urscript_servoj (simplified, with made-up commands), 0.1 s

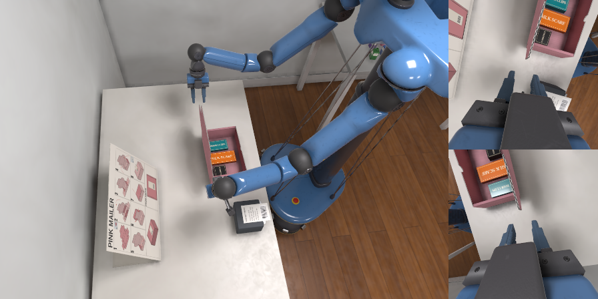R joints 5 34 75 23 -108 -83, 632 -178 973, 3 37 -93, 100 -7 0, 36. L joints 15 37 69 23 -110 -93, 632 277 972, 3 -37 -93, -100 -8 0, 36. Torso joints 724. Base. Camera 761 772 2180, -14 -48 -87, -98 19 5
right: servoj([0.0808, 0.6021, 1.3066, 0.3985, -1.8870, -1.4473])
right: rq_move(157)
left: servoj([0.2594, 0.6536, 1.2103, 0.4015, -1.9128, -1.6233])
left: rq_move(157)
set_torso([0.724])
set_base([0.000, 0.000, 0.0000])

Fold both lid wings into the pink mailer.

right: servoj([0.0796, 0.6214, 1.2758, 0.4009, -1.8989, -1.5191])
left: servoj([0.2580, 0.6709, 1.1838, 0.4011, -1.9239, -1.6971])
